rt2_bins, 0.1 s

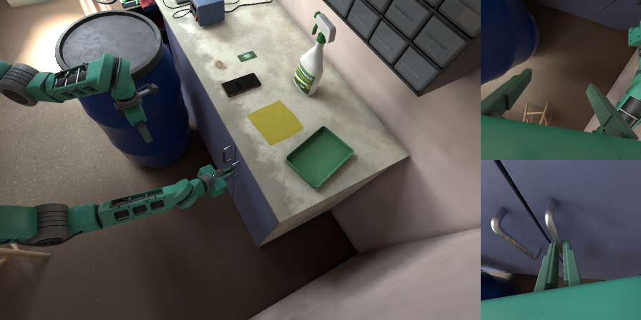R 571 -235 182, 86 19 -47, 22 -98 0, 10. L 328 -25 375, 0 0 -100, 0 -100 0, 104. Base. Camera 381 -584 1106, 23 37 -90, 89 -45 4

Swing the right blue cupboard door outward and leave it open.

0 128 128 128 128 128 128 255 128 128 128 128 128 128 0 128 128 128
